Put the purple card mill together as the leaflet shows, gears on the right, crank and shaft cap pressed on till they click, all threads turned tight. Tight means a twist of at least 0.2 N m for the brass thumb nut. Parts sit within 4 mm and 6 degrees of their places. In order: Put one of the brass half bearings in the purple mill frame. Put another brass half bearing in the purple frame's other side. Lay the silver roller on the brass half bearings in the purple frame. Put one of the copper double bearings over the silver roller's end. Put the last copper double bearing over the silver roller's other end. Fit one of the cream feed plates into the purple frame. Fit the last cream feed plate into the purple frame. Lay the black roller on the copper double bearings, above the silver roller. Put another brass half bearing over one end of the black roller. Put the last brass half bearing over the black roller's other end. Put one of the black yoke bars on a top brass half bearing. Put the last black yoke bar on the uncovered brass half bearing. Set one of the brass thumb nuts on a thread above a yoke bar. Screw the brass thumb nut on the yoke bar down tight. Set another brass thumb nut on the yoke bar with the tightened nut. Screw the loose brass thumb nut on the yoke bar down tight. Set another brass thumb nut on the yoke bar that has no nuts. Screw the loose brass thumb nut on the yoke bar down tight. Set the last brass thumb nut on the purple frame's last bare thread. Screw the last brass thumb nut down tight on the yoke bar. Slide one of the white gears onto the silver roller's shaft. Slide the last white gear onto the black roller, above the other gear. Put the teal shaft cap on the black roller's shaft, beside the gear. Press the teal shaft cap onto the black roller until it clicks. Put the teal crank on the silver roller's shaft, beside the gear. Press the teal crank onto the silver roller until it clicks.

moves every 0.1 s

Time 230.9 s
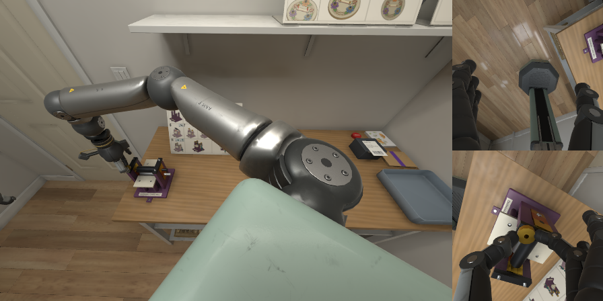C547 R393633345499600503450497587019t500480645i523578645m500516646r477578645e466546339 L361586273500600500560500580126t500576645i523426647m500426647r477426647e393502205 E446548

Rt500502499m500497499
Rt500499500m500501500e497497496
R501499500500496500500
R501499499500476500500m500501500
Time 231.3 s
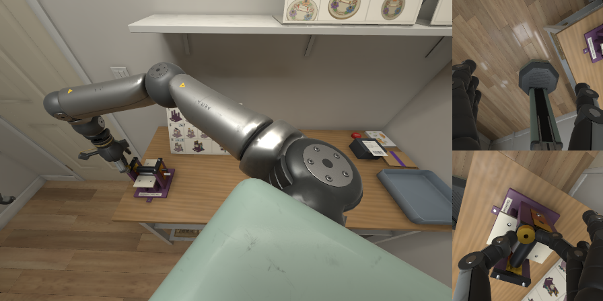C547 R393633346499600503448497585022t500478645i523578645m500517646r477578645e466544338 L361586273500600500560500580126t500576645i523426647m500426647r477426647e393502205 E446548

R501499499500454500500t500499500m500501500e500489497
R502499499500445500500t500497500i500502499m500504500r500502499
R502499499500444500500t500496500m500505500
R502499499500443500500
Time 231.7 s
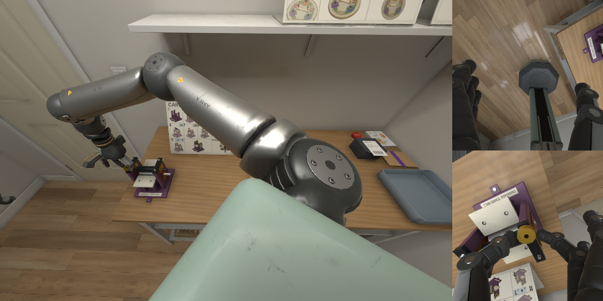C547 R393633345497600501404497526027t500475645i523579644m500520646r477579644e467539338 L361586273500600500560500580126t500576645i523426647m500426647r477426647e393502205 E446548

R501499499500443500500t500499500i500510495r500511495
R501499499500442500500i500516491r500514492
R501499498500442500500m500501501r500514492
R502499498500443500500i500512492r500513491
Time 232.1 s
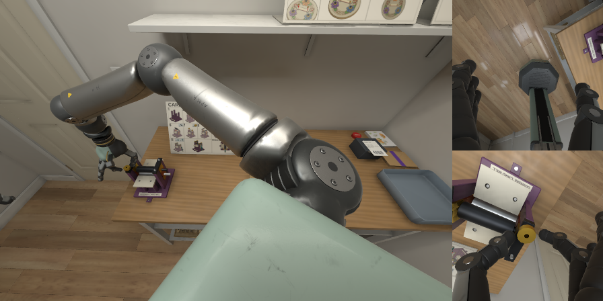C547 R393633345497600498418497443031t500474645i523592637m500523646r477591638e466534336 L361586273500600500560500580126t500576645i523426647m500426647r477426647e393502204 E446548

R502499499501442500500i500510493r500511492e493489487
R502499499501443500500m500501500r500507494
R502499499500445500500i500505496e493501492
R502500500500445500500r500502498e495508497
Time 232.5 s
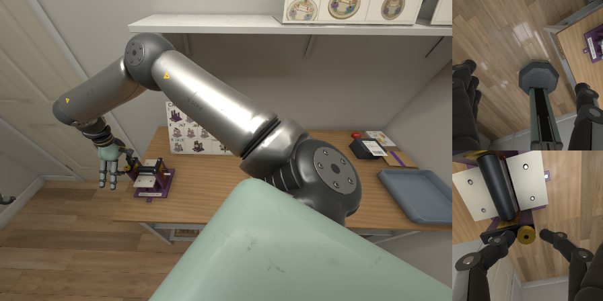C547 R393633345500600497491497400032t500474645i523601630m500524647r477600632e465530332 L361586273500600500560500580126t500576645i523426647m500426647r477426647e393502205 E446548

R502500501500445500500r500504497e494510497
R502499500500446500500e494509496
R502499499500445500500r500503498e494509496
R502499499501445500500e494509496
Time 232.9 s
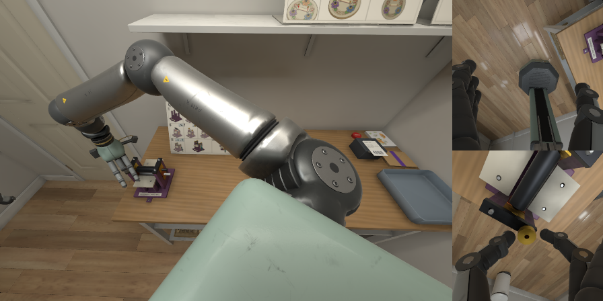C547 R393633345502600497567497426033t500474645i523603629m500524647r477603629e464533332 L361586273500600500560500580126t500576645i523426647m500426647r477426647e393502204 E446548

R502499500501445500500e495509497
R502500500500444500500e495511498
R502500500500443500500e496510499
R502499500501442500500e497508499
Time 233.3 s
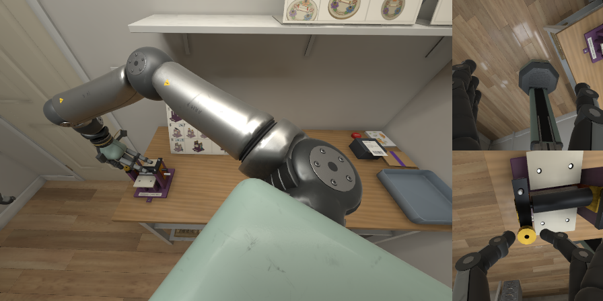C547 R393633345503600500600497501033t500474645i523603629m500524647r477602630e463536332 L361586273500600500560500580126t500576645i523426647m500426647r477426647e393502205 E446548

R502499500501442500500e497507499
R502499500500442500500e498503499
R501499499500442500500e499501499
R501499499500455500500
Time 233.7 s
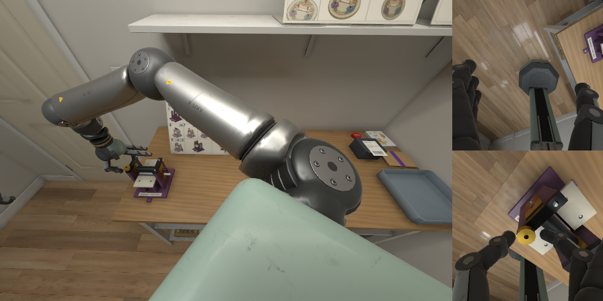C547 R393633345502600502563497578033t500474645i523603629m500524647r477602630e464536333 L361586273500600500560500580126t500576645i523426647m500426647r477426647e393502204 E446548

R502499499500478500500
hold
hold
R501499500
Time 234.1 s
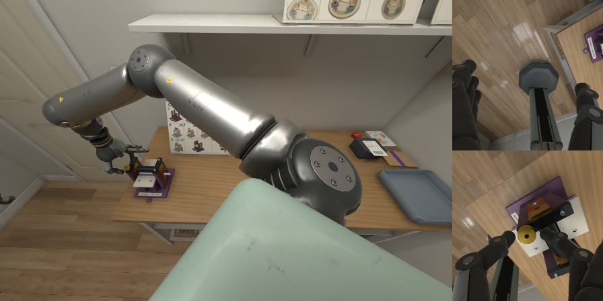C547 R393633345501600503546497589033t500474645i523603629m500524647r477602630e464534333 L361586273500600500560500580126t500576645i523426647m500426647r477426647e394502204 E446548

hold
hold
Rt500503500m500496500
Rt500505500m500495500e497509500
Rm500495500
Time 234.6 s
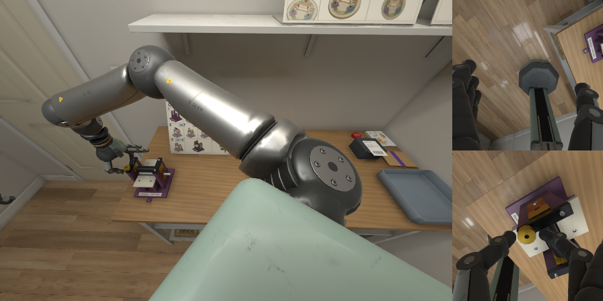C547 R393633345501600503546497589028t500476645i523603629m500522647r477602630e464536333 L361586273500600500560500580126t500576645i523426647m500426647r477426647e393502205 E446548

Rt500505500m500496500
Rt500507498i500499501m500489497r500500499
R502499500500505500500t500515494i500496503m500478490r500497502
R502499500500525500500t500519492i500493506m500471486r500494505
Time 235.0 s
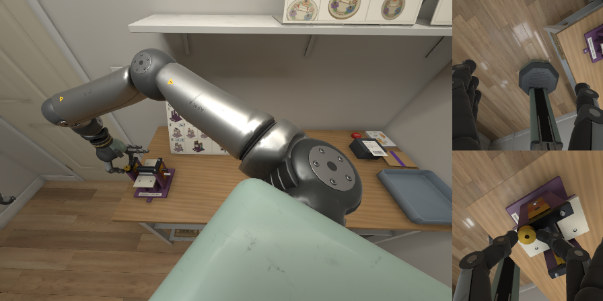C547 R393633345502600503549497587021t500479645i523601630m500518646r477599632e464537334 L361586273500600500560500580126t500576645i523426647m500426647r477426647e393502205 E446548

R502499500500546500500t500517493i500493505m500476488r500494505
R502499500500556500500i500494505m500476489r500495504
R503499500500558500500t500516494i500494505m500477490r500496503
R503499499500558500500i500493504e496509497
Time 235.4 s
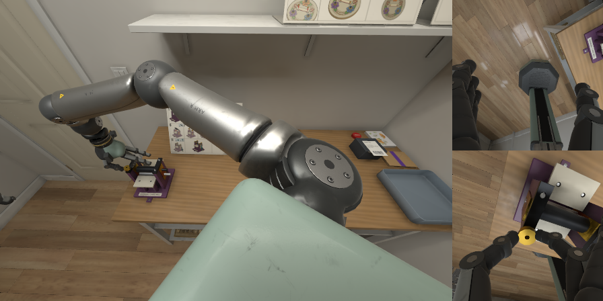C547 R393633345503600501596497528019t500480644i523594636m500517646r477592638e463542334 L361586273500600500560500580126t500576645i523426647m500426647r477426647e394502204 E446548

R503499499500558500500i500494504m500478490r500497502
R502499499500557500500i500495503m500478491e497504497
R502499499500557500500i500493504
R502498499500555500500t500515495i500494503m500479491e499505500
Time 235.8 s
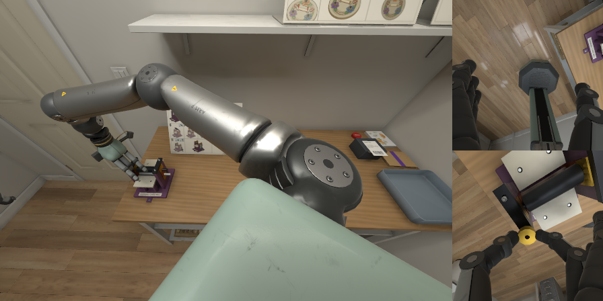C547 R393633345503600498583497445020t500480644i523587641m500517646r477589640e463544335 L361586273500600500560500580126t500576645i523426647m500426647r477426647e393502204 E446548

R502499499500555500500
R502499499500555500500t500514495i500496502m500480491r500499501e500505501
R502499499500555501500t500513495i500496502m500481492
R502499500500555501500t500512496i500496502e501506502
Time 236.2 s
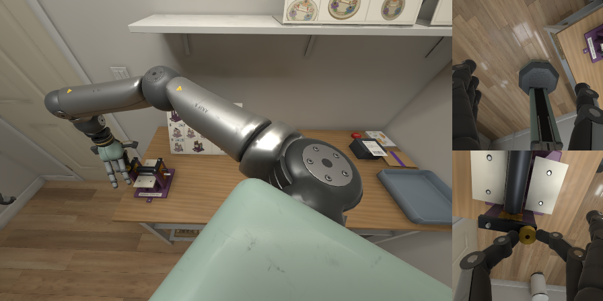C547 R393633345500600497515497401020t500480644i523581644m500517646r477589640e465546337 L361587273500600500560500580126t500576645i523426647m500426647r477426647e393502204 E446548

R501499500500556500500m500482493r500500499e500501500
R501498500500556500500
R501498500500556501500i500499500e501505502
R501499500500555501500e501500501
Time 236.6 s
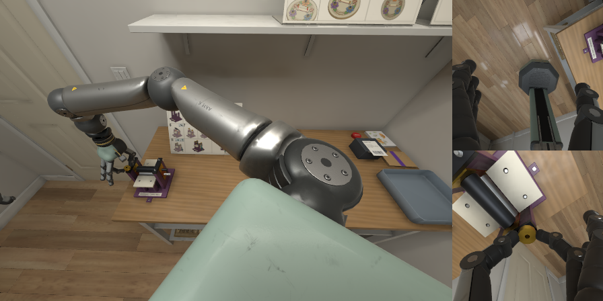C547 R393633345498600498436497424020t500480645i523578645m500518646r477584643e467547340 L361586273500600500560500580126t500576645i523426647m500426647r477426647e393502205 E446548

R501499500500555501500e499500499
R501498500500555500500t500511496m500483493e498501498
R501499500499555500500m500484494e498497497
R501499500500556501500r500505497e497495496
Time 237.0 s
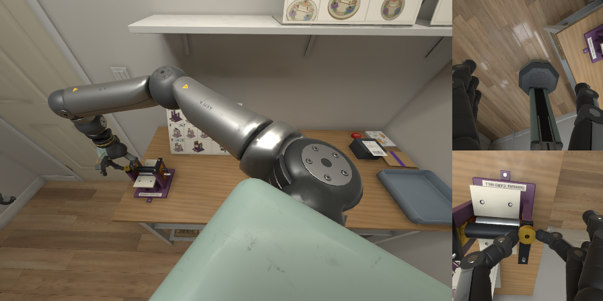C547 R393633345497600500400497496020t500480645i523578645m500518646r477584643e467546340 L361586273500600500560500580126t500576645i523426647m500426647r477426647e393502205 E446548

R501498500500556501500e496496495
R501499501500556501500
R501499501500557501500e494503494
R502498501500550500500
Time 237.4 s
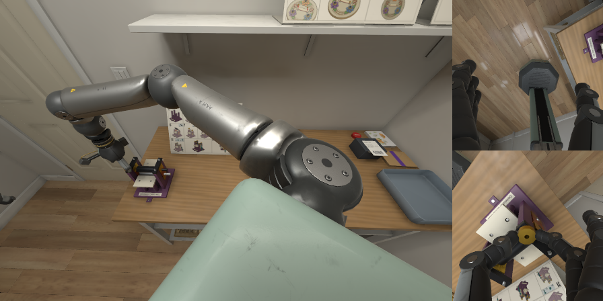C547 R393633345498600502432497573020t500479645i523578645m500517646r477588641e466545339 L361586273500600500560500580126t500576645i523426647m500426647r477426647e393502205 E446548

R502498500500528500500
R502499500500509500500
hold
hold
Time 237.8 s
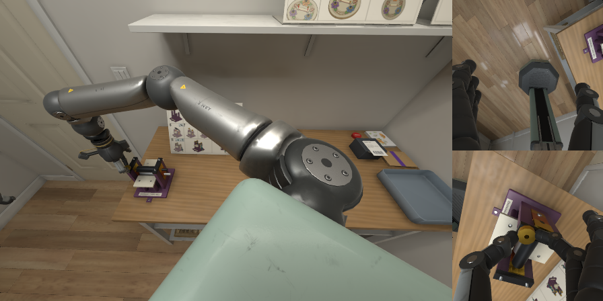C547 R393633345499600503453497588020t500479645i523578645m500517646r477589640e466546339 L361586273500600500560500580126t500576645i523426647m500426647r477426647e393502205 E446548

Rt500508498m500490497
Rt500502499m500498499
Rt500499500m500501500
R502499500500496500500
R501499500500475500500t500499500m500501500e499492497
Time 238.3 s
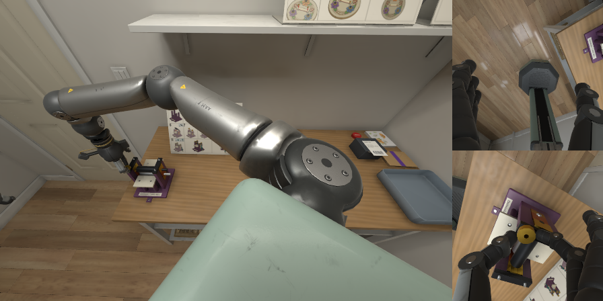C547 R393633345499600503446497584023t500477645i523578645m500518646r477589640e466546339 L361586273500600500560500580126t500576645i523426647m500426647r477426647e393502204 E446548

R501499500500453500500
R502499499500443500500t500496500m500504500
R502499498500443500500
R501499499500442500500t500496500
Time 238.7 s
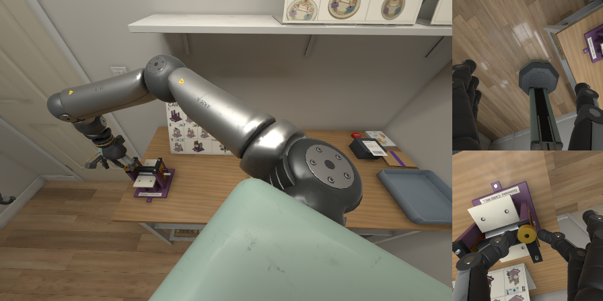C547 R393633345497600501401497516029t500474645i523578645m500521646r477589640e467540339 L361586273500600500560500580126t500576645i523426647m500426647r477426647e393502204 E446548

R501499499500441500500t500499500i500512494m500503500r500507495e497488493
R502500498500442500500i500517491r500506496
R502499498500442500500t500501500i500518489r500510492
R502499498500442500500i500512491m500501500r500508493
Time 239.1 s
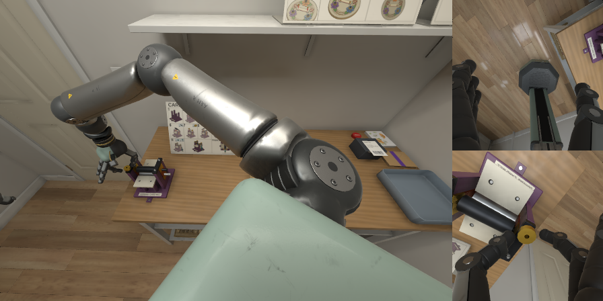C547 R393633345498600498425497433032t500473645i523595636m500524646r477596635e466535336 L361586273500600500560500580126t500576645i523426647m500426647r477426647e393502204 E446548

R502499499500443500500i500505496r500506495e493489487
R501499500500443500500i500504497r500505496
R502499499500444500500r500503497e493498490
R502499499501445500500i500504497e495505495
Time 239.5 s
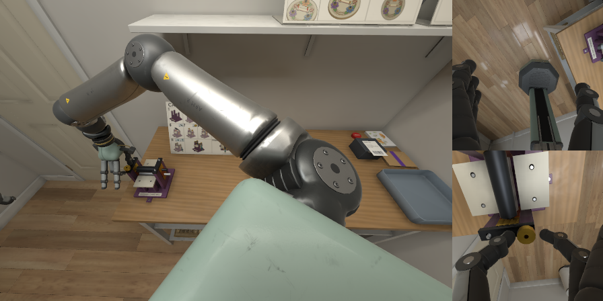C547 R393633345500600497502497400032t500474645i523598633m500524646r477601630e465530332 L361586273500600500560500580126t500576645i523426647m500426647r477426647e393502205 E446548

R502499500501445500500i500504496e495507496
R502499500500445500500i500504496r500504496e494508496
R502500500500445500500r500504496e494510497
R502500500500445500500i500502498r500504496e494510497
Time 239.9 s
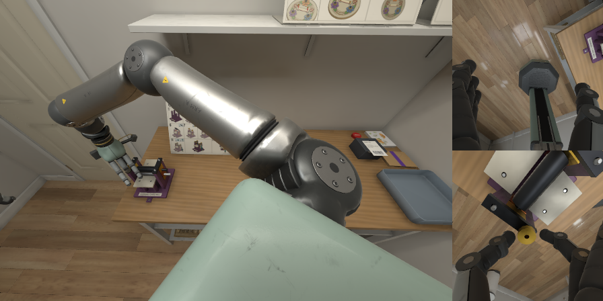C547 R393633345502600498576497435032t500474645i523598633m500524646r477599632e463532331 L361586273500600500560500580126t500576645i523426647m500426647r477426647e393502204 E446548

R502499500500445500500r500504496e495509497
R502499500501445500500r500504496e496509498
R502499499501444500500i500505495r500504496e496510499
R501499500500444500500e497508499
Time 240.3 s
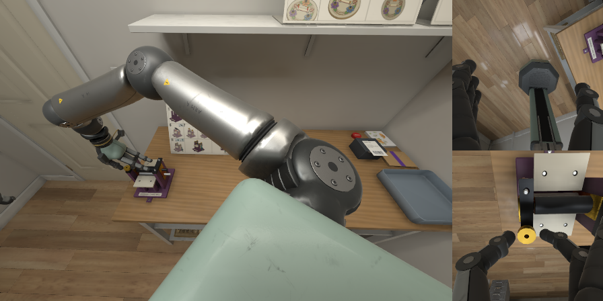C547 R393633345503600501599497514032t500474645i523597634m500524646r477599633e463535332 L361586273500600500560500580126t500576645i523426647m500426647r477426647e393502204 E446548

R502499500500443500500e497507499
R502499500501443500500e499506501
R502499500501442500500r500504496e498504500
R501500499500455500500
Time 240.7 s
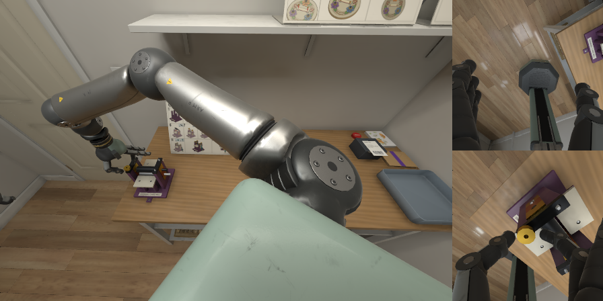C547 R393633345502600503555497583032t500474645i523598633m500524646r477598633e464536333 L361586273500600500560500580126t500576645i523426647m500426647r477426647e393502204 E446548

R501499499500478500500e498504499
hold
Rr500504496
hold
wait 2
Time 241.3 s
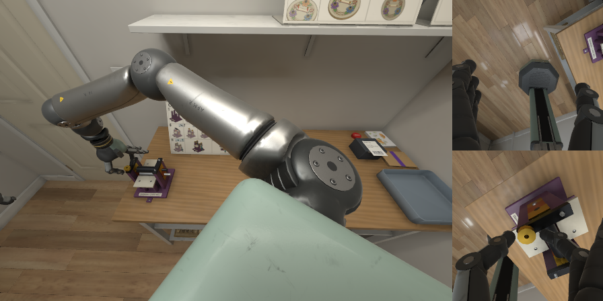C547 R393633345501600503546497589032t500474645i523598633m500524646r477598633e464536334 L361587273500600500560500580126t500576645i523426647m500426647r477426647e393502204 E446548

Rr500504496
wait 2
R502499500t500504500m500497500r500505496
Rt500505500m500495500
Rt500505500
Rt500502500m500498500
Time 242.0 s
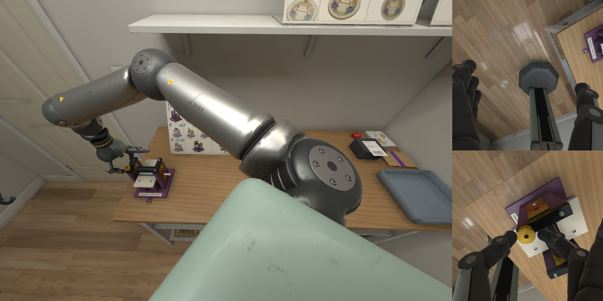C547 R393633346501600503546497589026t500477645i523598633m500520647r477601631e464536334 L361587273500600500560500580126t500576645i523426647m500426647r477426647e393502204 E446548

Rt500507497i500504497m500490496r500501499
R502499500500504500500t500516494i500501499m500478491r500497502
R502499500500525500500t500518493i500497502m500476489r500494505
R502499500500546500500t500518493i500493505m500476489r500492506
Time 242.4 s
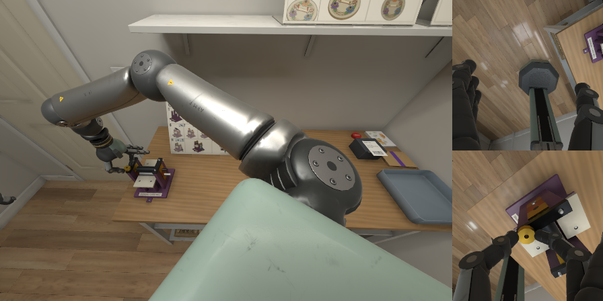C547 R393633345502600503560496580019t500479644i523598633m500516645r477597634e463538334 L361587273500600500560500580126t500576645i523426647m500426647r477426647e393502204 E446548

R503499500499556500500t500518492i500494505m500476488r500494504
R503499499499558500500t500519492i500493505m500475488r500496503
R503499499500558500500t500520492i500493504m500474488e496509497
R503499499501558500500i500494504m500475488r500501499e497504497
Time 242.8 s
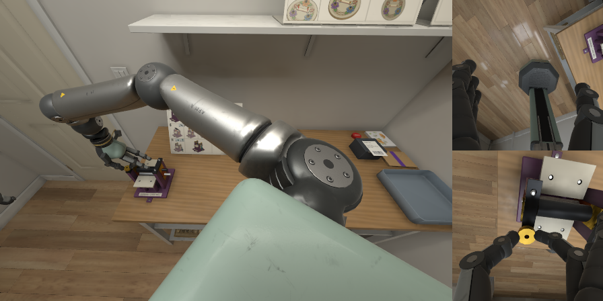C547 R393633345503600500600497507018t500480644i523590639m500516645r477588641e463542334 L361587273500600500560500580126t500576645i523426647m500426647r477426647e394502204 E446548

R502498499500558500500t500519493i500494504m500475489
R502499499500556500500t500518493i500493504m500476489e498504498
R502499499500555500500i500496502r500497502
R502498499500555500500t500516494m500477490r500496503e500505501
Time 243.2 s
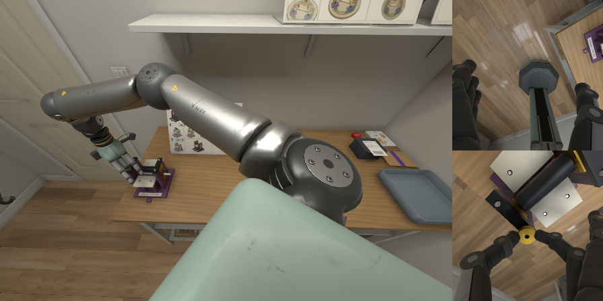C547 R393633345503600498570497429018t500481644i523582643m500517645r477588640e463544335 L361586273500600500560500580126t500576645i523426647m500426647r477426647e394502204 E446548

R502499500500555501500t500515494i500498500m500478491
R502499500500555500500i500497501m500479491r500499500e501505502
R502499500500555500500t500514495i500496502m500479491r500503498
R501499499500555500500t500513495i500497501m500480492e500506501
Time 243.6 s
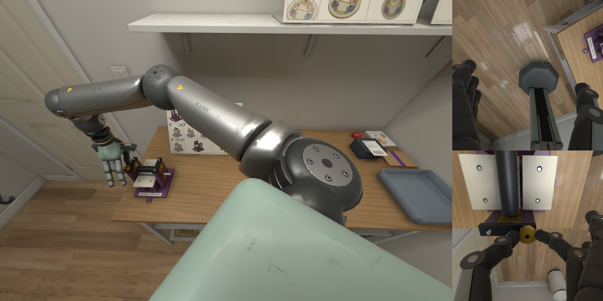C547 R393633345500600497495497400019t500481644i523580644m500517646r477584643e465545338 L361586273500600500560500580126t500576645i523426647m500426647r477426647e394502205 E446548

R501499500500556501500e502503503
R501499500500556501500m500481492e501503502
R501499500500556500500t500512495e500502500
R501499500500555500500t500512496e499501499
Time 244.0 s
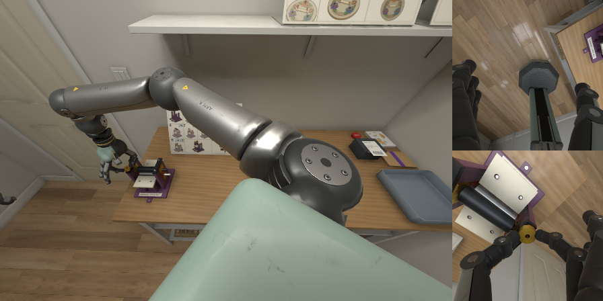C547 R393633345498600498421497439019t500481644i523578645m500517646r477587642e467546340 L361586273500600500560500580126t500576645i523426647m500426647r477426647e393502205 E446548

R501499500500555500500e500497499
R501499500499556501500e499495498
R501499501500555501500t500512496m500483493e498497497
R502498501500556500500e496497495
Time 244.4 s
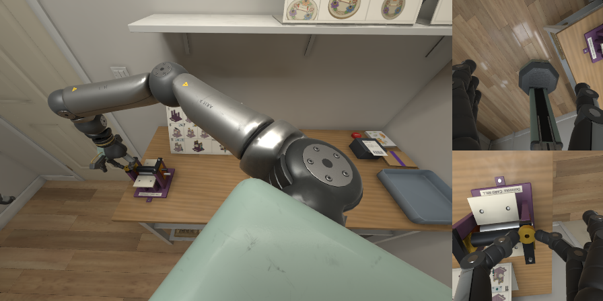C547 R393633345497600500402497517019t500480645i523578645m500517646r477587642e467544340 L361586273500600500560500580126t500576645i523426647m500426647r477426647e393502205 E446548

R502499501500556500500t500512496e495498494
R502499501500557500500m500484494
R502499501500550500500
R502499501500529500500
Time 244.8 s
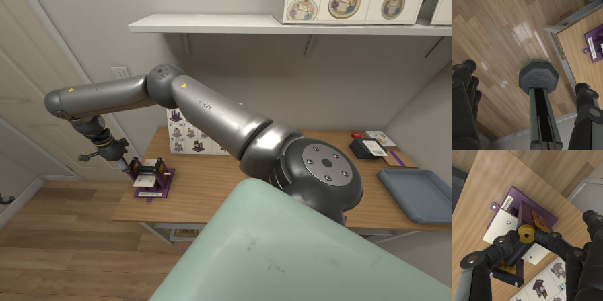C547 R393633346498600502445497584019t500480645i523578645m500516645r477587642e466546339 L361586273500600500560500580126t500576645i523426647m500426647r477426647e394502205 E446548

R502499500500509500500t500511496m500487495
hold
Rt500510496m500488496
Rt500507498m500492498r500501499
Rt500502499m500498499r500501500e498498497
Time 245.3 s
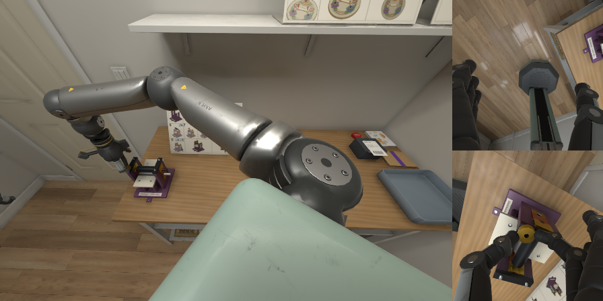C547 R393633345499600503452497588019t500479645i523578645m500516646r477586642e466546339 L361586273500600500560500580126t500576645i523426647m500426647r477426647e394502205 E446548

Rt500499500m500500499
Rm500501500r500501499e497496496
R502499500500493500500t500499500
R501499499500471500500m500501500
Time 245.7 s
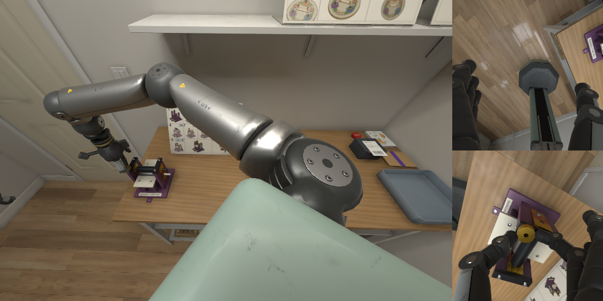C547 R393633345499600503448497586023t500477645i523578645m500518646r477586642e466544339 L361586273500600500560500580126t500576645i523426647m500426647r477426647e393502204 E446548

R502500499500451500500t500497500i500502499m500504500r500502499e500492498
R501499499500444500500t500496500m500504500
R502499499500444500500m500504500
R502499498500443500500t500498499i500511495r500507495
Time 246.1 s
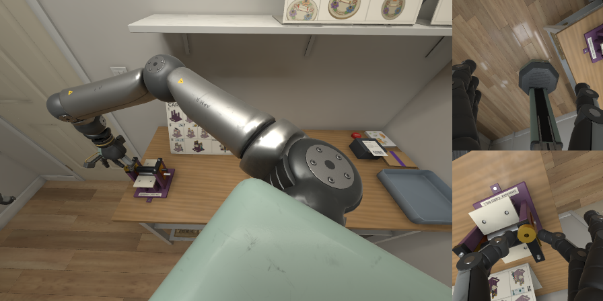C547 R393633345497600501403497524030t500474645i523579644m500522646r477588640e467540338 L361586273500600500560500580126t500576645i523426647m500426647r477426647e393502204 E446548

R502499499500443500500i500513493r500509494
R501499499500442500500t500501500i500516490m500502501
R501499499500442500500i500513491r500507495e495489490
R501499498500442500500i500510492
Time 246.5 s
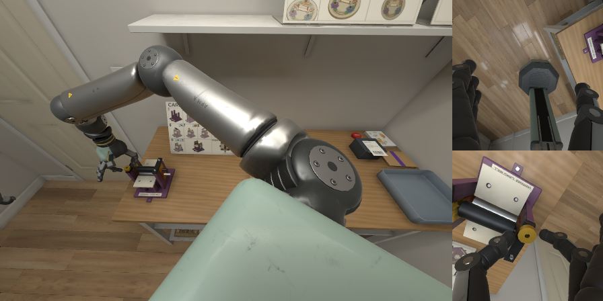C547 R393633345498600498419497441032t500474645i523595635m500524646r477596635e466535336 L361586273500600500560500580126t500576645i523426647m500426647r477426647e393502204 E446548

R502499498500442500500i500507495r500504496
R502499499500444501500r500505496
R502499500500445501500e495499493
R502499500500445500500i500501499e494505494
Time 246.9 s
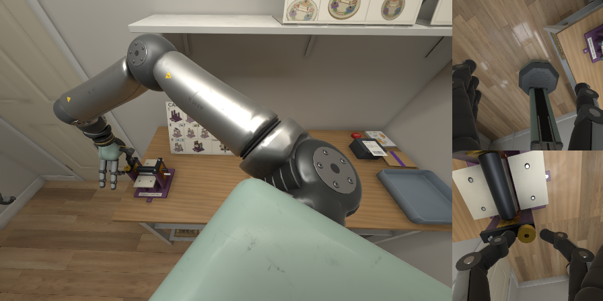C547 R393633345499600497493497400032t500474645i523602630m500524647r477602630e465531333 L361586273500600500560500580126t500576645i523426647m500426647r477426647e393502205 E446548

R502500500501445500500e493508495
R502500500501445500500e494507495
R503500499500445500500e494511497
R502499499500445500500e494511497
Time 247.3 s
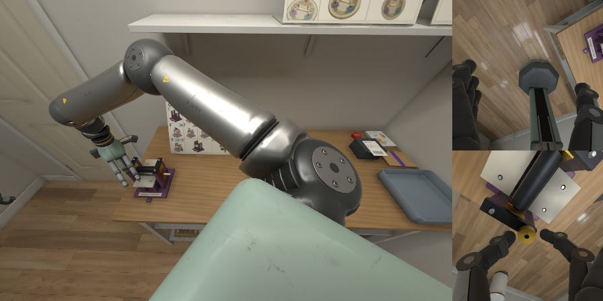C547 R393633345502600497570497429032t500474645i523603629m500524647r477603629e464533332 L361586273500600500560500580126t500576645i523426647m500426647r477426647e393502205 E446548

R502499500501445500500e495508497
R502499500501444500500e495508497
R502499500500445500500e496509498
R501499500500444500500e497508499
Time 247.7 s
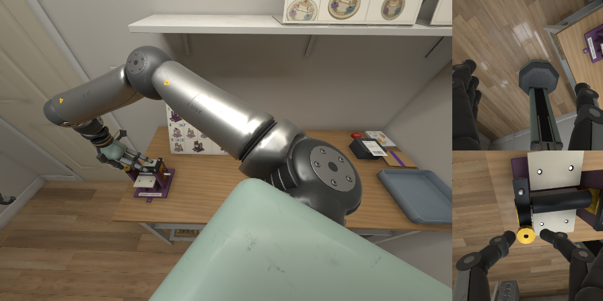C547 R393633345503600500600497504032t500474645i523603629m500524647r477603629e463535332 L361586273500600500560500580126t500576645i523426647m500426647r477426647e393502204 E446548

R502499500500443500500e498507500
R502499500500442500500e499504500
R502500500501443500500e499503500
R501499499501458500500
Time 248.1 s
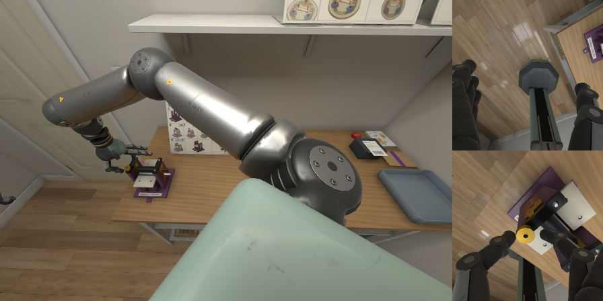C547 R393633346502600502561497579032t500474645i523603629m500524647r477603629e464536333 L361586273500600500560500580126t500576645i523426647m500426647r477426647e393502204 E446548

R501499499500481500500
hold
hold
Rt500501500m500499500
